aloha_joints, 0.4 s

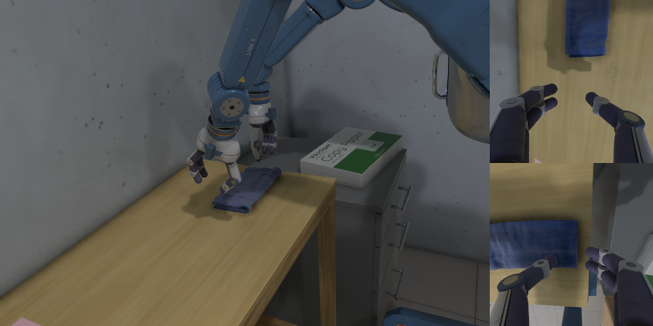R joints 115 -17 65 16 -49 96, 634 -65 200, -2 8 -100, -1 -100 -8, 43, tips 0 -30 146, 12 29 146, -12 29 146. L joints 137 9 105 36 -11 -44, 616 228 261, 39 -17 -90, -92 0 -40, 42, tips 0 30 146, 12 -29 146, -12 -29 146. Torso joints 700. Camera 156 868 664, 46 -78 -42, -88 -46 -11
[2.390, 0.160, 1.832, 0.627, -0.184, -0.764, 0.33, 0.000, 0.030, 0.146, 0.012, -0.029, 0.146, -0.012, -0.029, 0.146, 2.015, -0.297, 1.139, 0.274, -0.858, 1.672, 0.34, 0.000, -0.030, 0.146, 0.012, 0.029, 0.146, -0.012, 0.029, 0.146, 0.700]

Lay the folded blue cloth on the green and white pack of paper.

[2.391, 0.160, 1.833, 0.630, -0.185, -0.767, 0.34, 0.000, 0.031, 0.146, 0.012, -0.029, 0.147, -0.012, -0.029, 0.147, 1.846, -0.384, 0.914, 0.106, -0.935, 1.879, 0.34, 0.000, -0.030, 0.146, 0.012, 0.030, 0.147, -0.012, 0.029, 0.146, 0.700]
